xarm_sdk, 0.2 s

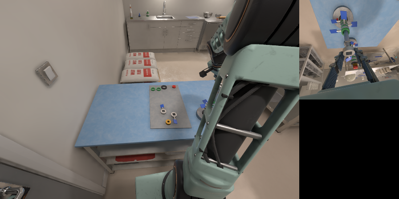R 441 -358 299, 14 -56 -82, 97 24 -1, 40. Base. Camera 1 123 681, 70 -10 -71, -15 -99 0
arm.set_servo_cartesian([441.0, -358.0, 299.4, -179.6, 34.9, 104.4])
arm.set_gripper_position(249)
base.move(0.0, 0.0, 0.0)

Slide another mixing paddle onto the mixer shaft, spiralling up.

arm.set_servo_cartesian([441.0, -358.0, 284.4, -179.6, 35.0, 104.5])
arm.set_gripper_position(190)
base.move(-0.1, -0.1, 0.0)
